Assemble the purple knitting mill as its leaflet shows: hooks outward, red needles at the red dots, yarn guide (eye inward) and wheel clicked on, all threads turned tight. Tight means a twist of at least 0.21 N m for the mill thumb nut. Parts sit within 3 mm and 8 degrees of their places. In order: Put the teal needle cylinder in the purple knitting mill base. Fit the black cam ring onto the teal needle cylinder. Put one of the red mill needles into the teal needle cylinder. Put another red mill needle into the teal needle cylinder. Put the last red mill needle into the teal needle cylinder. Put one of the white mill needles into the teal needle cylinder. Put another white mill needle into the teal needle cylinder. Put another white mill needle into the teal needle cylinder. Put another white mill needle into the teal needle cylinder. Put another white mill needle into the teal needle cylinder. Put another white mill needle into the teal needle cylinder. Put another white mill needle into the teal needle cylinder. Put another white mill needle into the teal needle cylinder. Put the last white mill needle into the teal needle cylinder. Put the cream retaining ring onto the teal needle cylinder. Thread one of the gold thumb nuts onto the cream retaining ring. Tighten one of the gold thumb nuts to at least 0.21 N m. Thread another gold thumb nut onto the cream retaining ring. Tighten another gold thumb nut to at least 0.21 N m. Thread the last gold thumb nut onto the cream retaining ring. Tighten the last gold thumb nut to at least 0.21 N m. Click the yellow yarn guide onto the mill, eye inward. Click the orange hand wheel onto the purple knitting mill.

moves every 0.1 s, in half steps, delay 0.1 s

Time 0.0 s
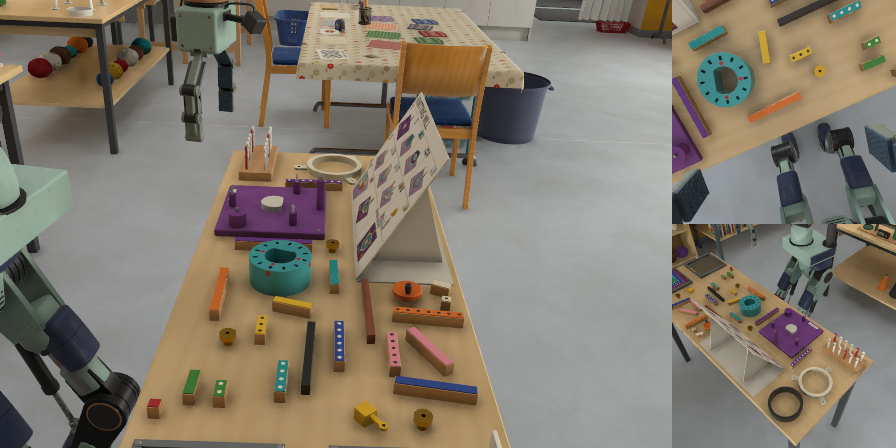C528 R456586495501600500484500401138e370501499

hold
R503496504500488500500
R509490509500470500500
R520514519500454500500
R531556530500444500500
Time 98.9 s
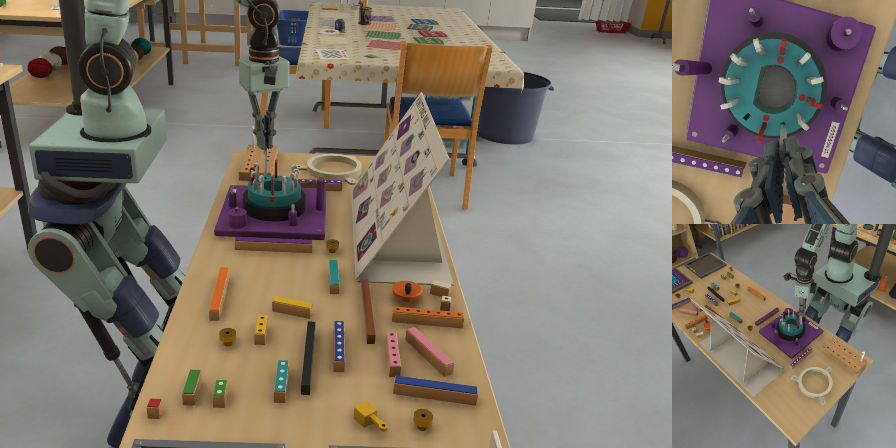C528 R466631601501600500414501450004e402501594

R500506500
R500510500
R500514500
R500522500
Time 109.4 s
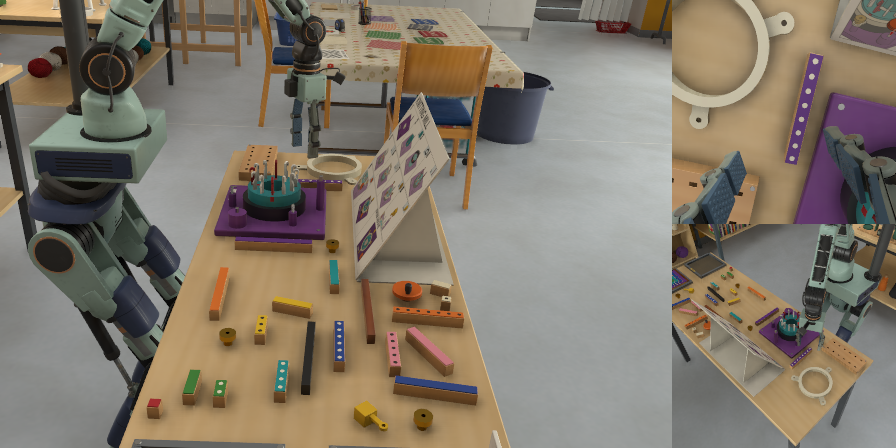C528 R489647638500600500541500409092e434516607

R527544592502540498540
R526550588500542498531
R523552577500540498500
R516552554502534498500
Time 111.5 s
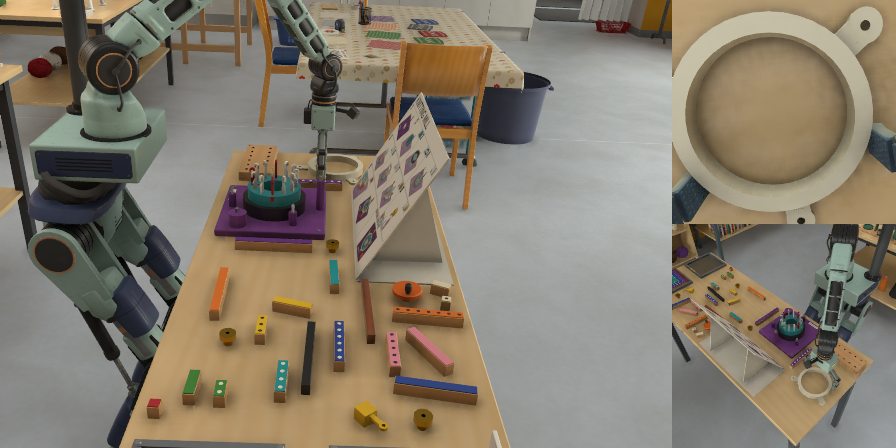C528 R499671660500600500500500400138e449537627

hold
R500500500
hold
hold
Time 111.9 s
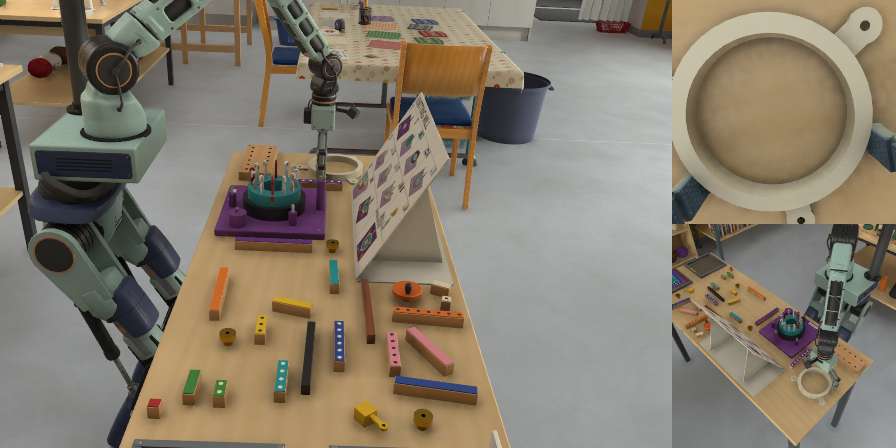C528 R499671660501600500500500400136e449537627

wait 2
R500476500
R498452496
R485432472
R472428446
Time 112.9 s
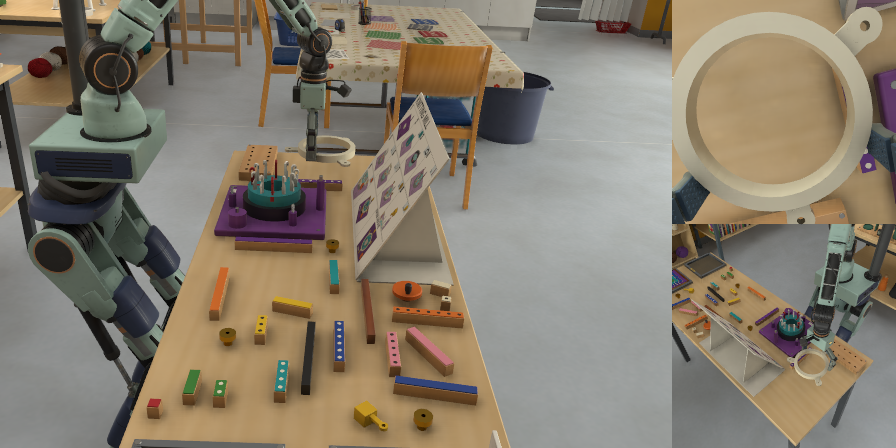C528 R489650641501600501500501400136e434517612

R455458408
R453460408
R453464406
R453468406
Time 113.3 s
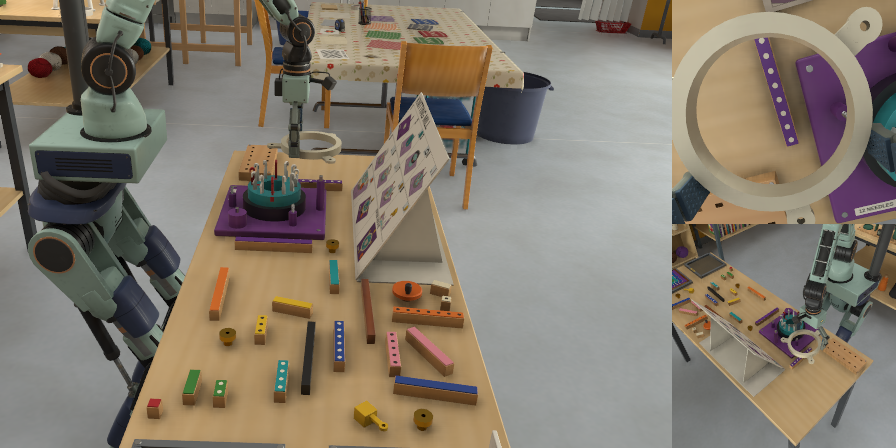C528 R480642623501600501500501400136e421507601

R453474406
R451478403
R451484403
R455494410
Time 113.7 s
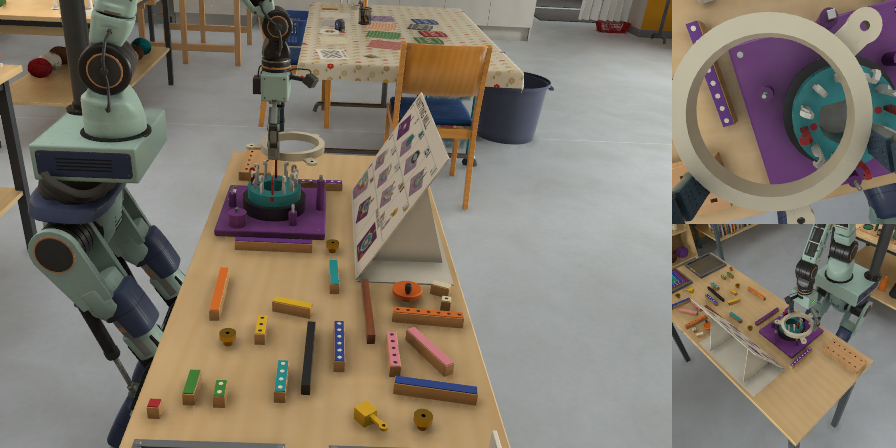C528 R470637603501600501500501400136e408503594

R466516431
R479532457
R492524481
hold
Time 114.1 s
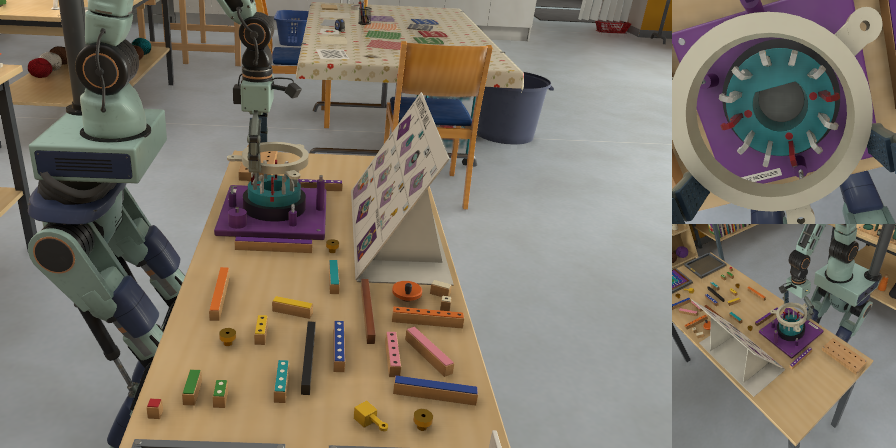C528 R463641590500600500500500400136e408503591

hold
hold
R500500500
hold
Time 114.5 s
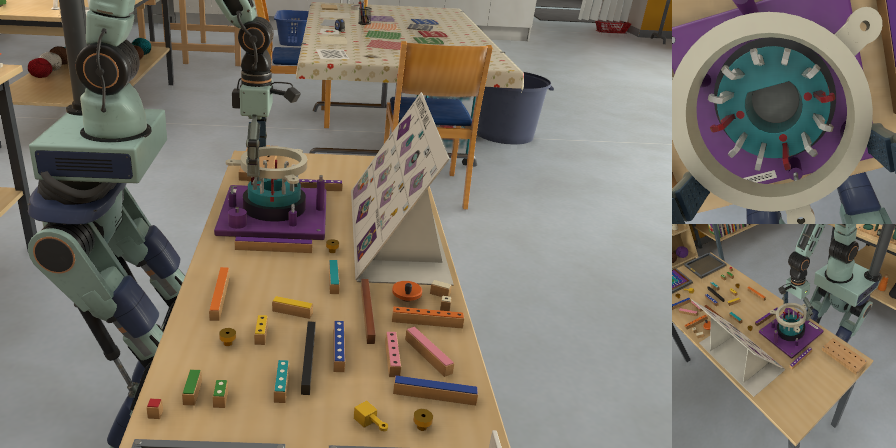C528 R463641590500600500500500400136e408503591

R500504500
R502512500
R502526500
R500538500
R500542500500500498500
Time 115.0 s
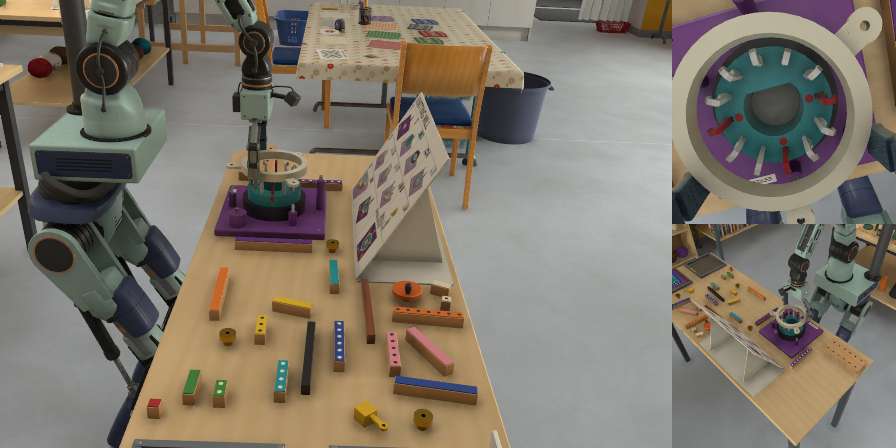C528 R464645590500600500500500400136e414504591

R500538500
R498530500
R498524500
R500518500
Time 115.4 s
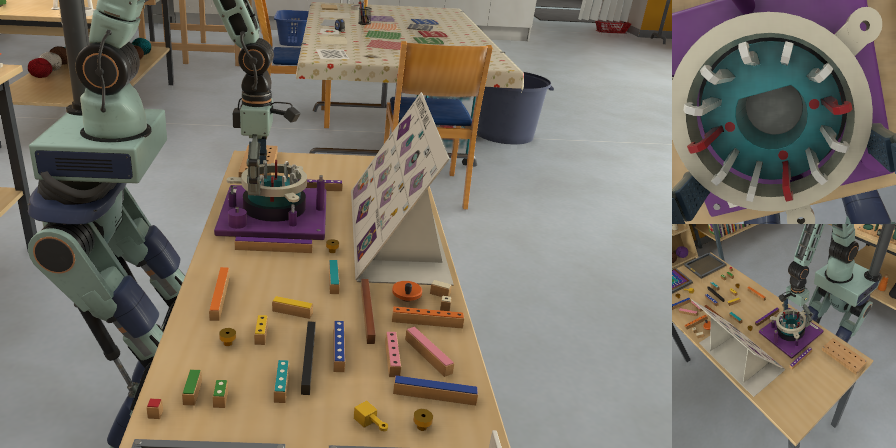C528 R463653590501600500500500400136e420507591

R500516500
R500516500
R500518500
R500518500
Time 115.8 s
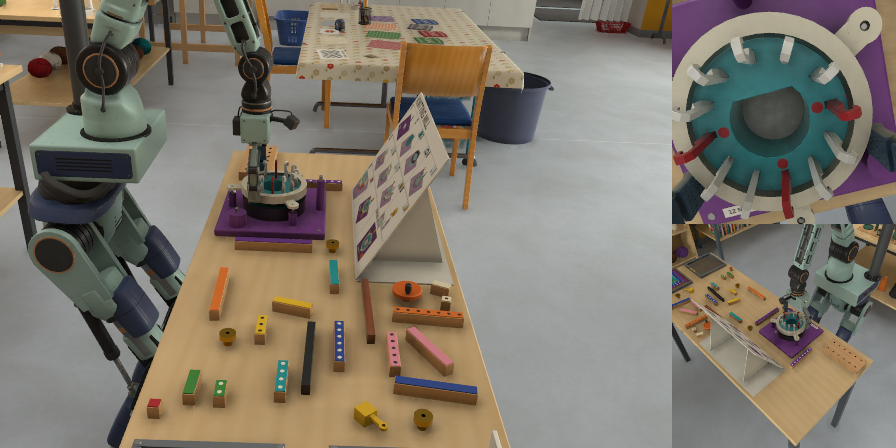C528 R463657590501600500500500400136e425509591

R502512500
R500506500
hold
hold
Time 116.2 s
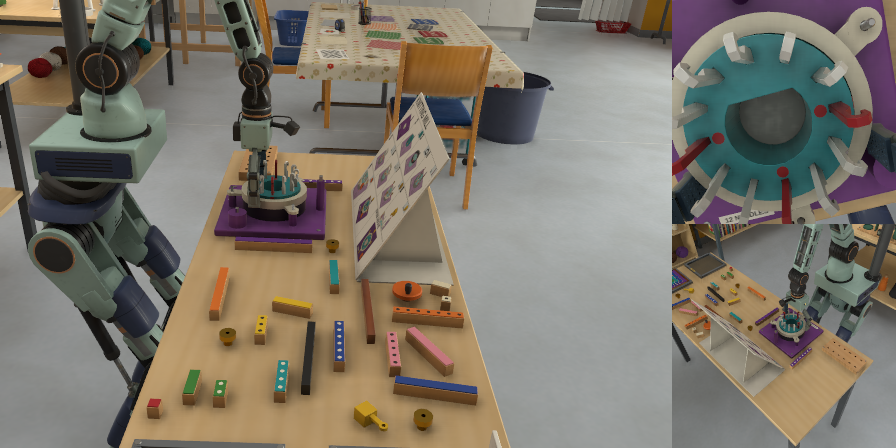C528 R464659590501600500500500400136e426509591

R500502500500500500510
hold
R496490500
R488470501
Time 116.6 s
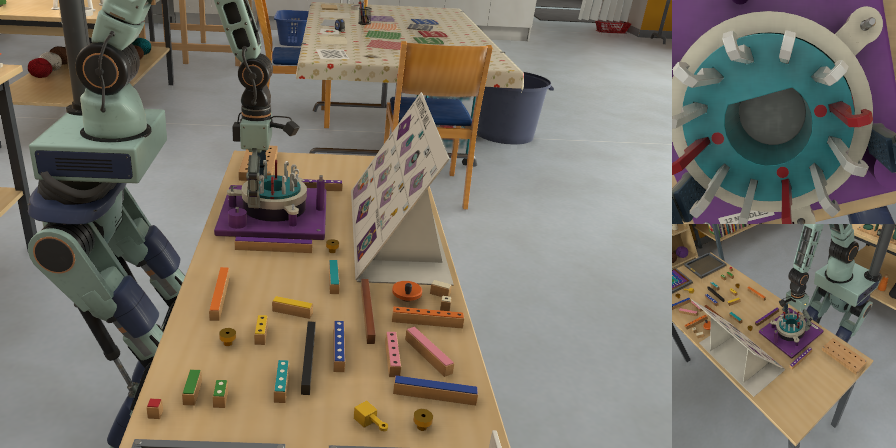C528 R464659590501600500500500400138e425509591

R486444500
R492416501
R498410500
R500426498
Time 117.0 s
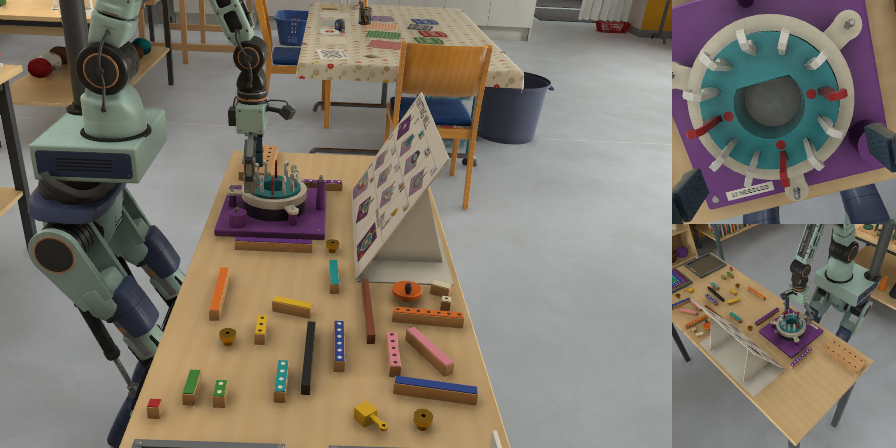C528 R461645590502600500500500400138e408502591

R502456498
R502482500
hold
R500500500
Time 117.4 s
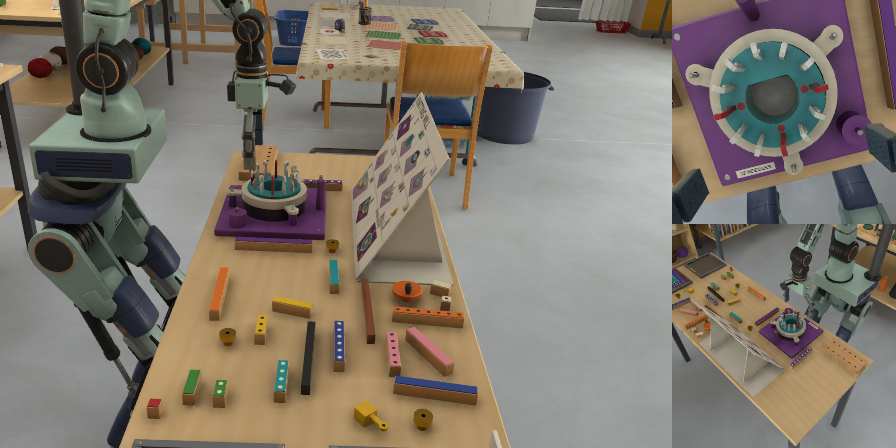C528 R462637589501600500500500400138e402501591

hold
hold
B500497500
B500493500
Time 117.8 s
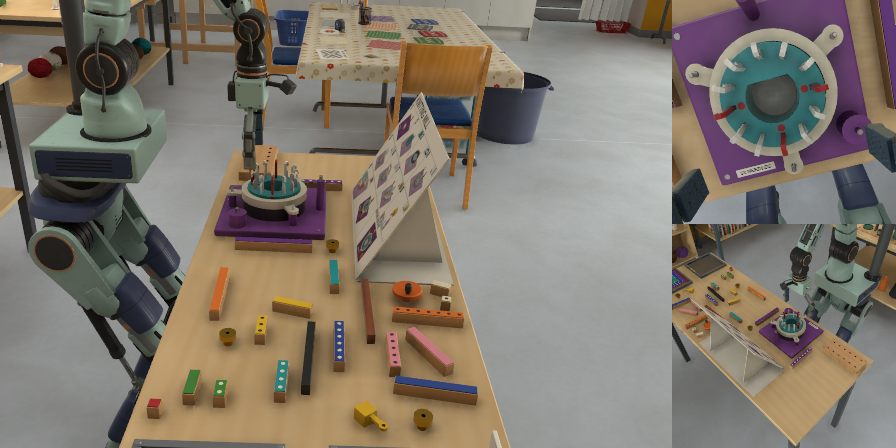C528 R461637589501600500500500400138e402501591

B500489500
B500486500
B500483500
B500480500
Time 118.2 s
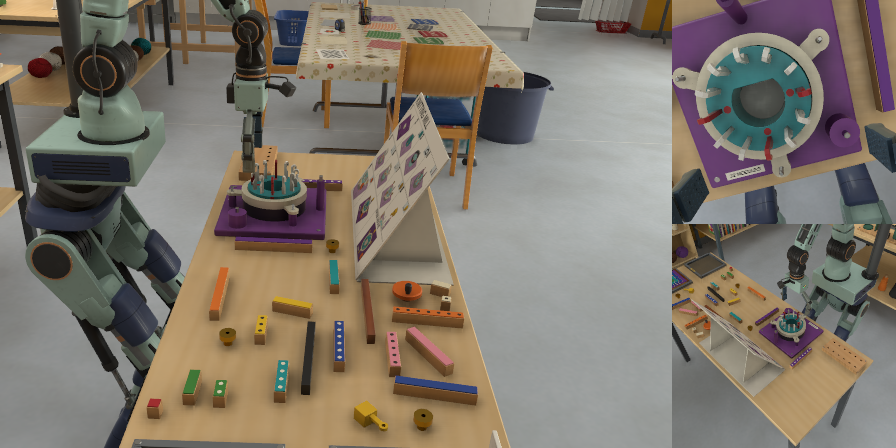C528 R462637583501600500500500400138e402501585

B500476499
B500474499
B500472500
B500469500
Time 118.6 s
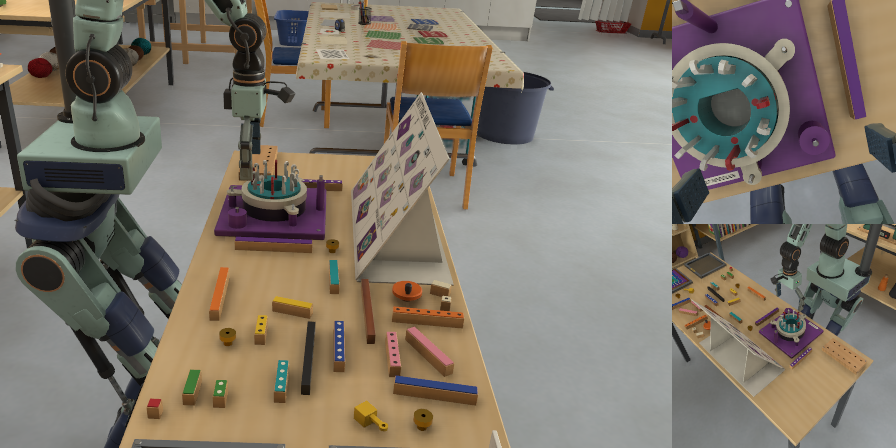C528 R462637572501600500500500400138e403501574

B500466500
B500465500
B500464499
B500463499
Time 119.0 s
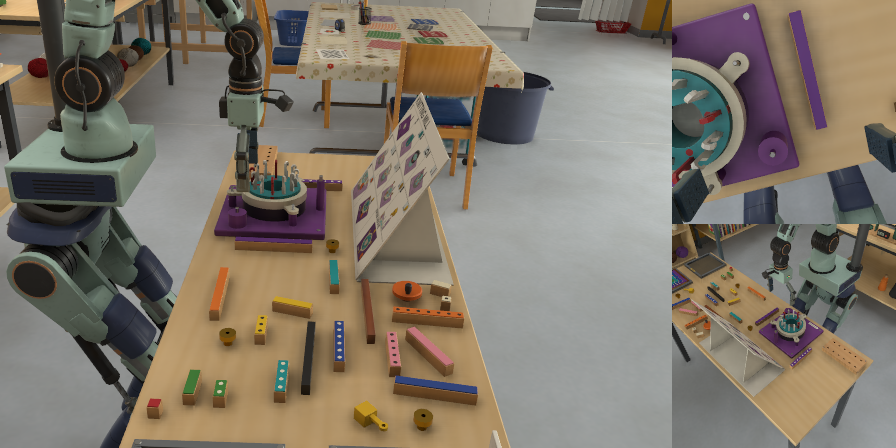C528 R462637557501600500500500400138e403501559

B500462500
B500461500
B499461499
B499461499
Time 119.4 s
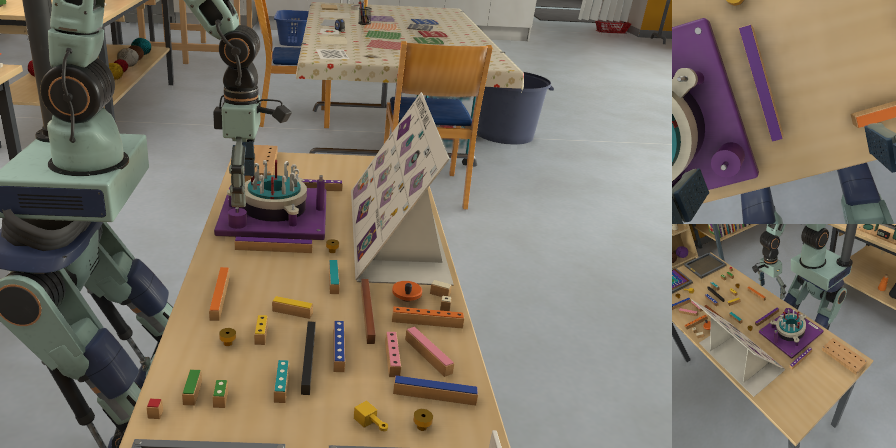C528 R462637538501600500500500400138e403501542

B500462500
B500462500
B500463500
B500465499
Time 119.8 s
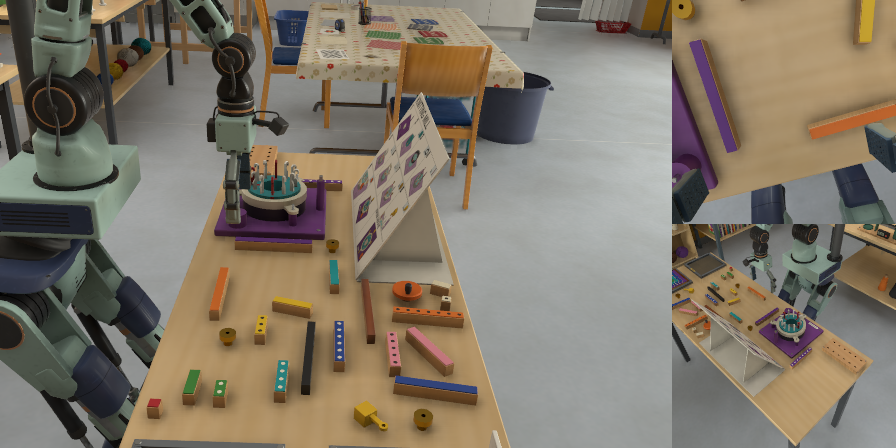C528 R461637522501600500500500400138e402501526

B500467499
B500469500
B500471500
B500473500
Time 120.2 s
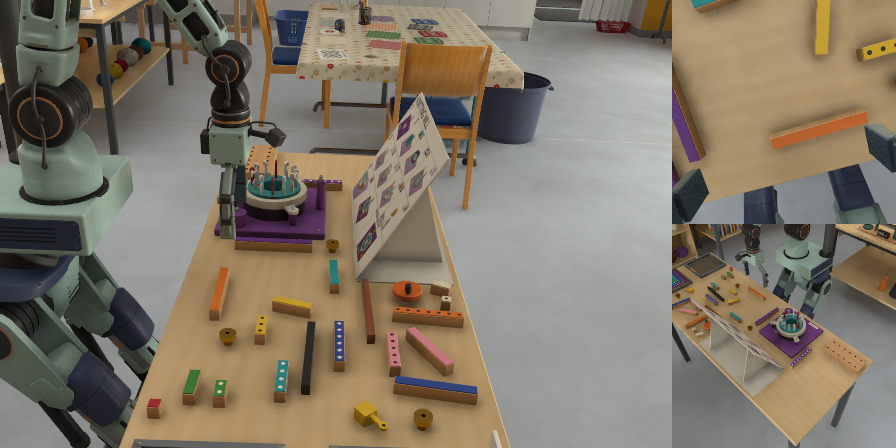C528 R462637510501600500500500400138e403501512

B500476500
B500479500
B500482499
B500486499
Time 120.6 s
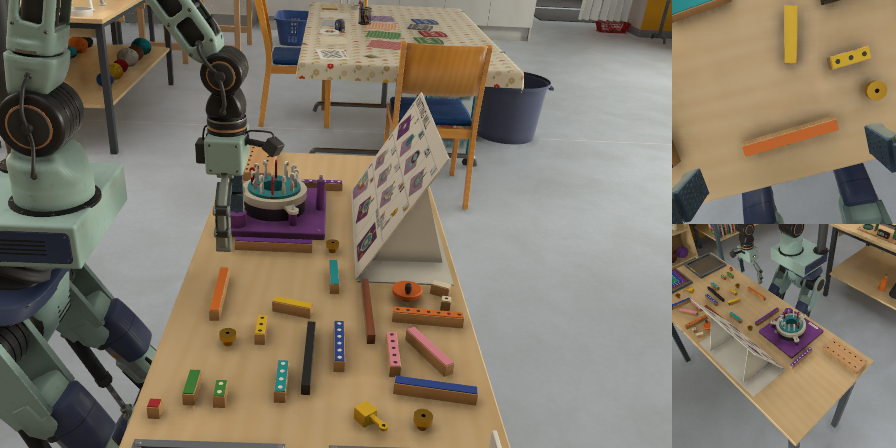C528 R462637500501600500500500400138e403501502

B500489500
B500493500
B500496500
hold
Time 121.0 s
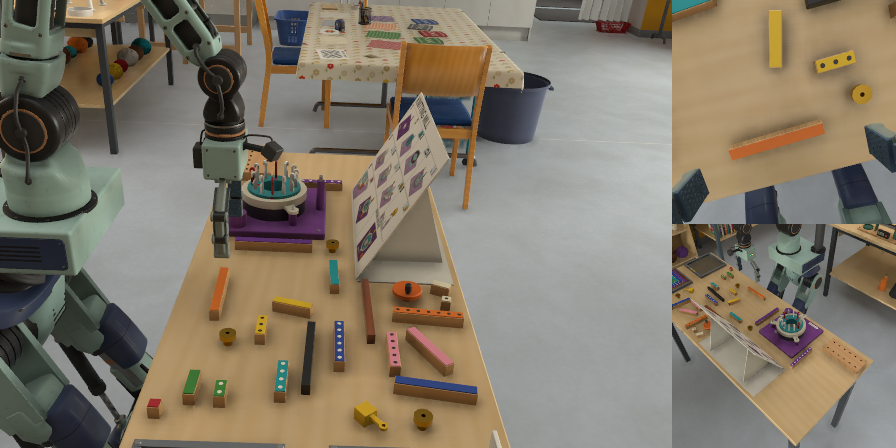C528 R462637497501600500500500400138e403501499

hold
hold
R509482491500486500460
R521468480500470500460
R545476459500456500460
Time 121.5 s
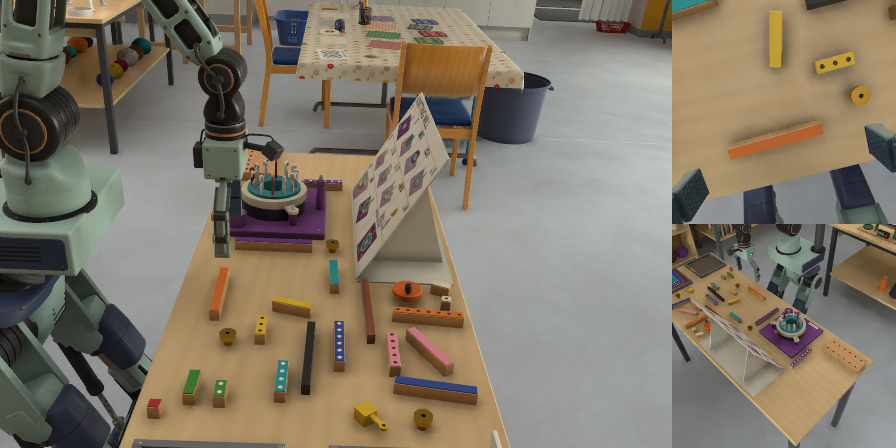C528 R464633495501600500511500401128e401501499

R566496439500448500460
R577510429500448500460
R577516427498450500460
R577520427498452500460
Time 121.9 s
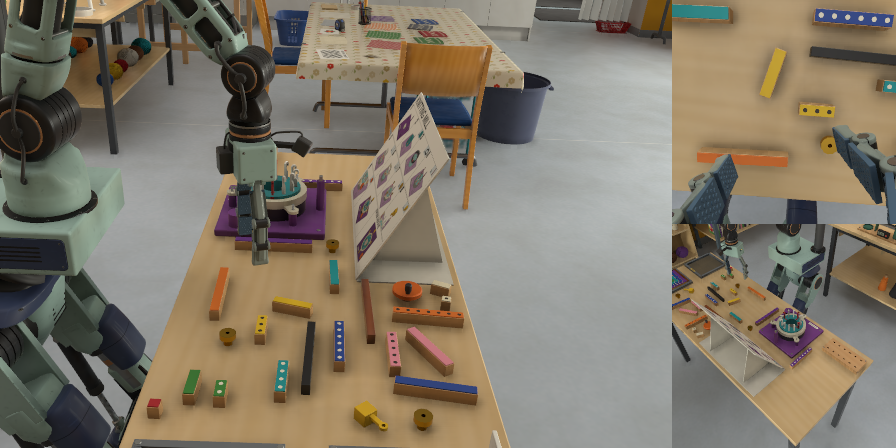C528 R479634480501600500547500412071e415505494

R577520429498452498472
R577520427498450498500
R577520429498452498500
R577520429498452498500
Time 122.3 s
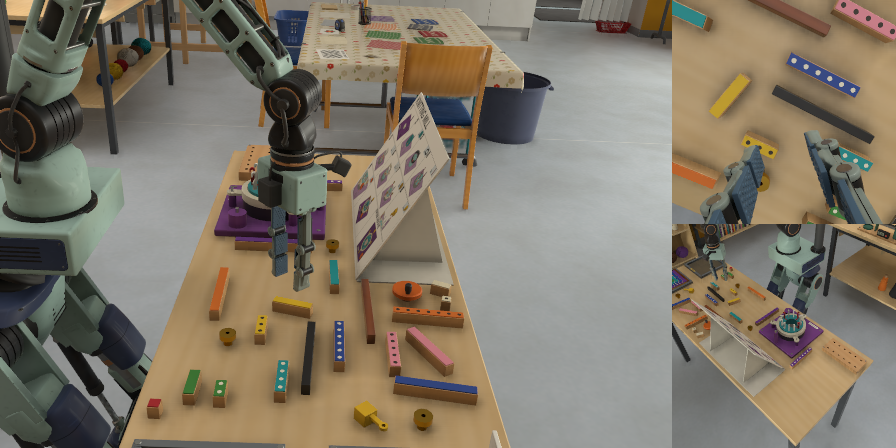C528 R494638466500600500573500432043e431513485

R577518429498452498500
R577518429500452498500
R577520429500450498500
R579522427498450498500
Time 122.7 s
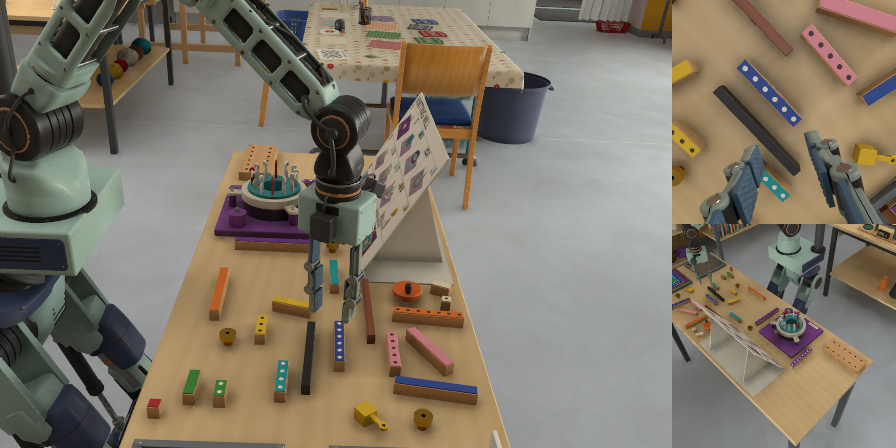C528 R511642451500600501593500462043e443525473

R577520429498452498500
R577520429498452498500
R579522429498450498500
R575530432498448498500
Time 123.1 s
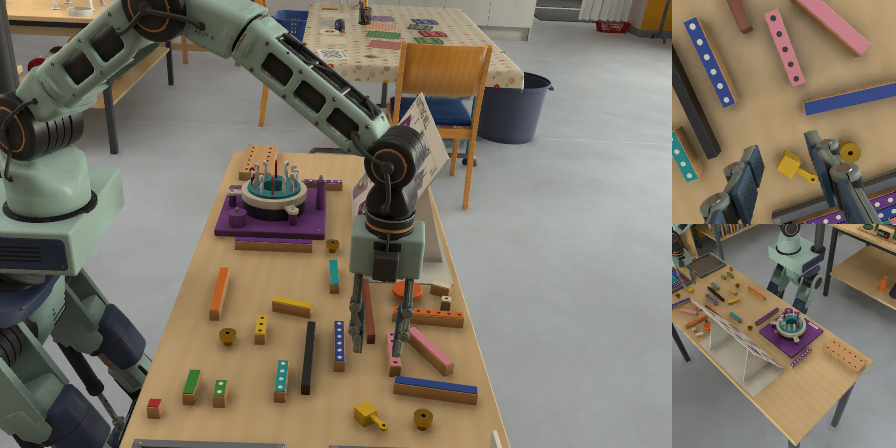C528 R528646435500600500600500499043e454544462

R568536442498450498500
R547542459500458498500
R525542479500470498500
R511526491498484498500
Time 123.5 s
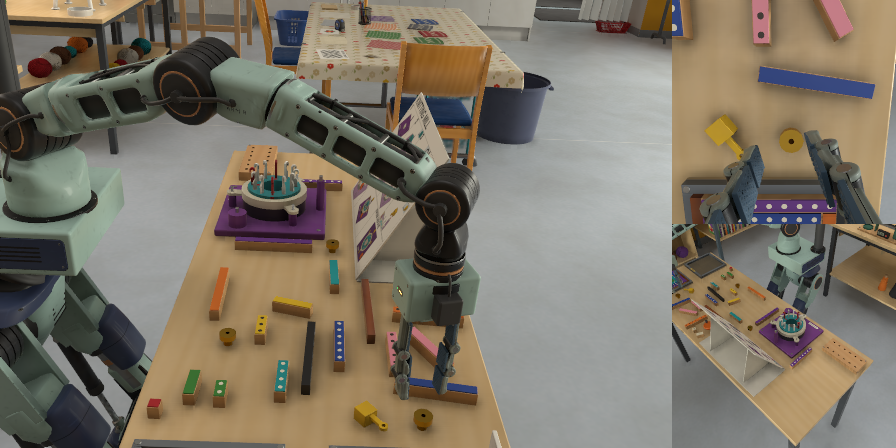C528 R539654424500600501595500532043e461565457

hold
hold
hold
R500514502
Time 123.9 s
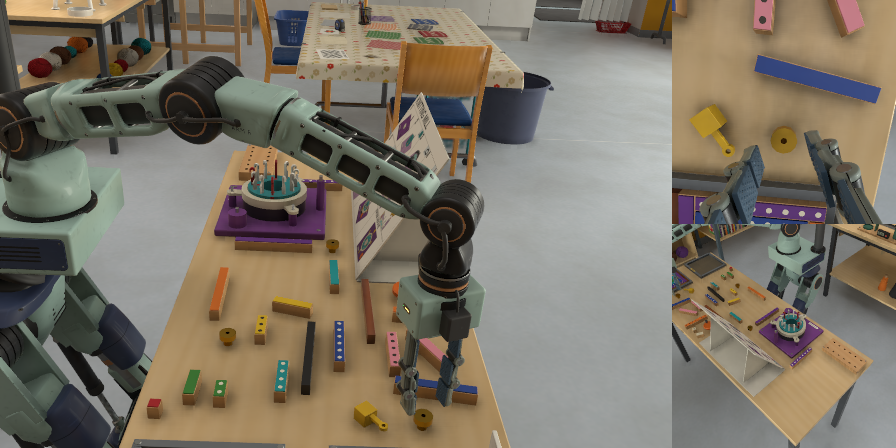C528 R540656424501600500593499536043e461565457

R500528504
R500536504500498500500
R502532500
R500518500
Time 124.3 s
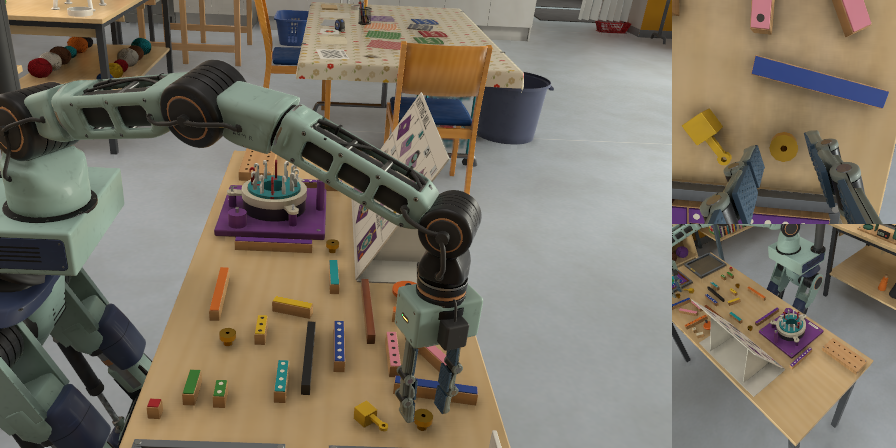C528 R540662424501600500593499537043e462568457

R500506500
hold
R500500500500500500474
hold
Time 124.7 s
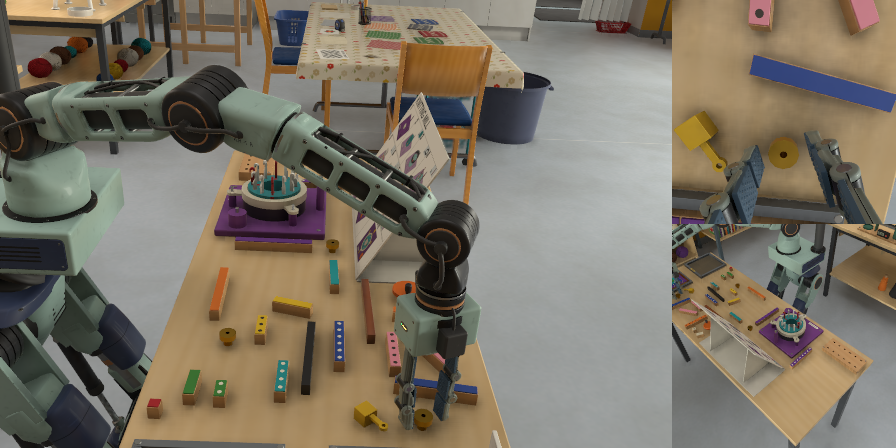C528 R540663424501600500593499537043e462568457

hold
hold
hold
hold
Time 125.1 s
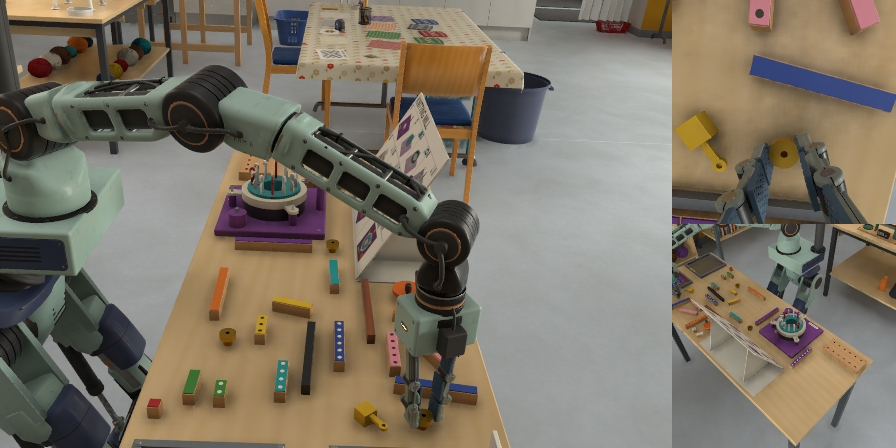C528 R540663424501600500593499537025e462568457

hold
R500500500500500500490
hold
hold
hold
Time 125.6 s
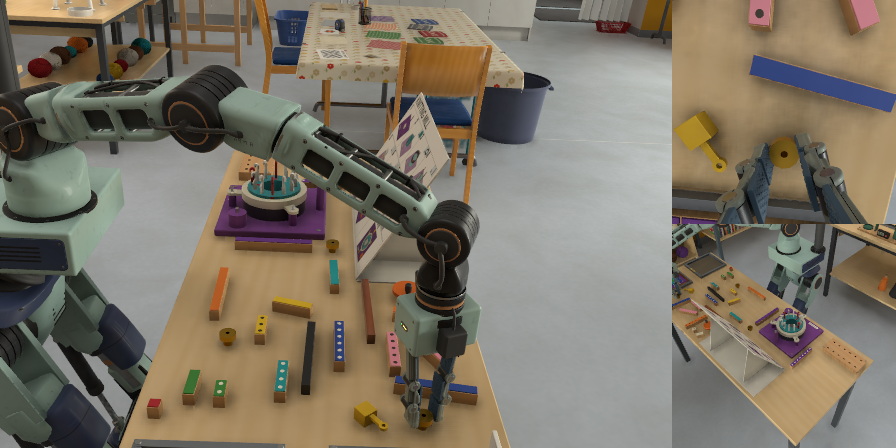C528 R540663424501600500593499537025e462568457

hold
R500476500
R500452504500496500500
R490434529500480500500
R481440558500466500500
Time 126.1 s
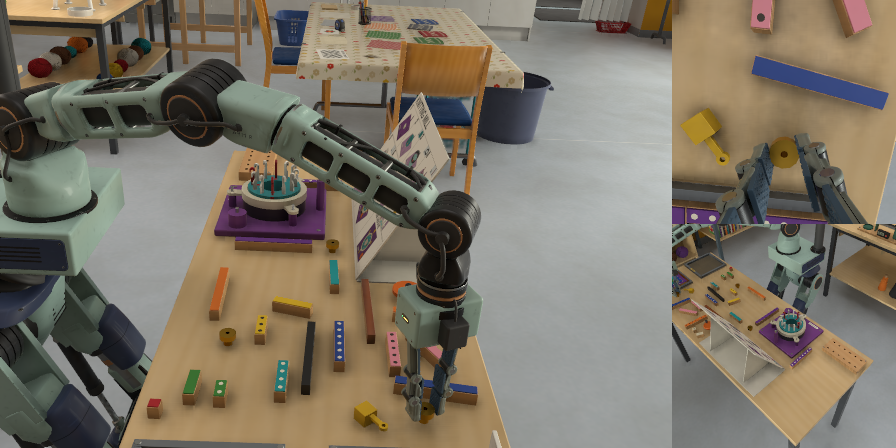C528 R540656425501600500592499539025e460561457

R476452584500460500500
R470470599502460502500
R469482603502462502500
R469482605502462502500
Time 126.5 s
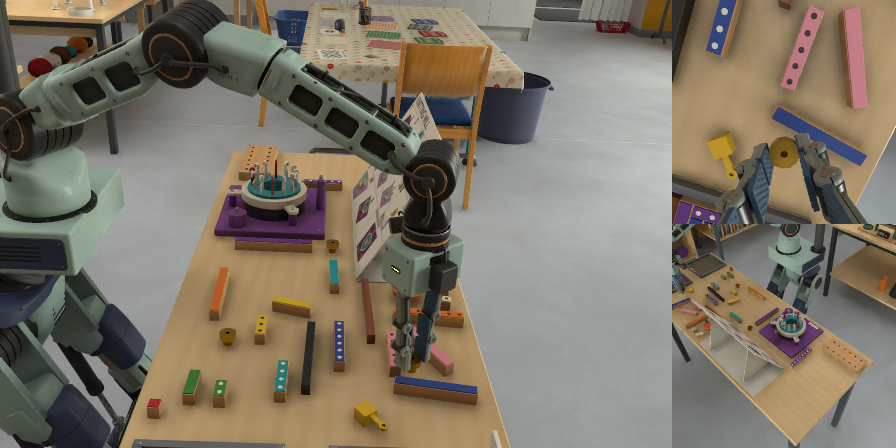C528 R534648443501600500577499564025e454543464

R469482605500462502500
R469484603500464500500
R469484605502462500500
R469484603502464502500
